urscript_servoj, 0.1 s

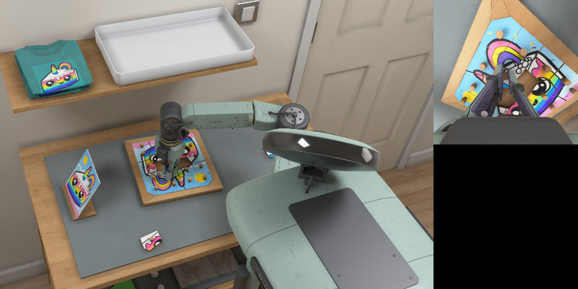R joints 40 107 -87 111 -74 86 131, 663 137 48, 0 0 -100, 87 49 0, 9. Torso joints 583. Base. Camera -505 615 1463, 62 -34 -71, -40 -91 9
servoj([0.6917, 1.8618, -1.5267, 1.9330, -1.2837, 1.5080, 2.2943])
rq_move(235)
set_torso([0.583])
set_base([0.000, 0.000, 0.0000])

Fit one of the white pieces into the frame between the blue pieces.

servoj([0.6915, 1.8607, -1.5286, 1.9336, -1.2854, 1.5065, 2.2947])
rq_move(203)
set_base([0.000, 0.000, -0.0001])
